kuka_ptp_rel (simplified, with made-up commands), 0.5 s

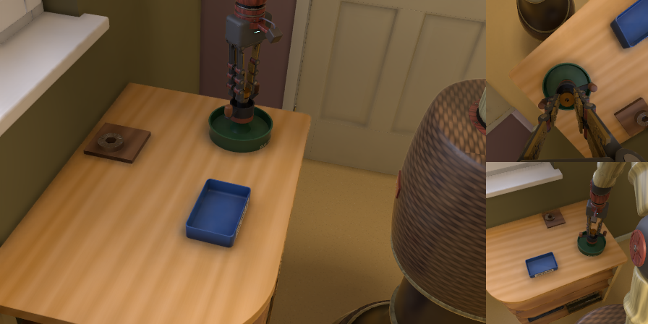R joints 18 28 29 93 0 30 16, 569 -177 849, 1 0 -100, 56 83 0, 29. Torso joints 251. Base. Camera 349 854 1479, 15 -76 -63, -97 -25 7

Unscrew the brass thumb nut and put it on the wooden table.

PTP_REL {A1 -0.08, A2 -0.01, A3 0.19, A4 -0.37, A5 -0.22, A6 0.42, A7 -59.32}
GRIP(20.1)
